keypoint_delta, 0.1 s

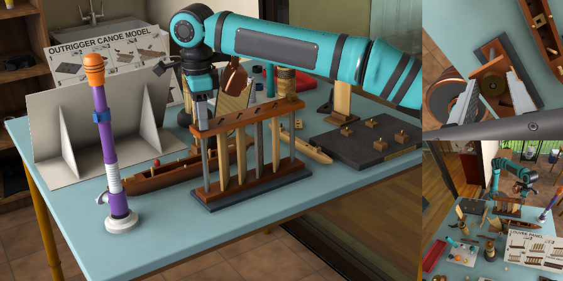R -59 503 1144, 0 100 0, -19 0 98, 39. Camera 724, -3 44 90, 100 7 0

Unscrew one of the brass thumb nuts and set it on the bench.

R500500500488500538513500462
